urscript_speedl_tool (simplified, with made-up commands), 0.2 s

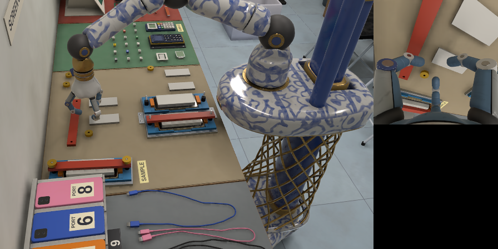R -267 851 1001, 2 100 -1, 99 -1 11, 49, tips 0 -32 133, 28 16 133, -28 16 133. Base. Camera 892, 4 66 75, 100 -7 0

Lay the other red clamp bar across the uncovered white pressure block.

speedl(in_tool([0.015, -0.160, 0.040, 0.00, 0.00, 0.00]), a=5)
rq_move(168)
set_thumb([0.000, 0.000, 0.000])
set_index([0.000, 0.000, 0.000])
set_middle([0.000, 0.000, 0.000])
set_base([0.000, 0.000, 0.00])
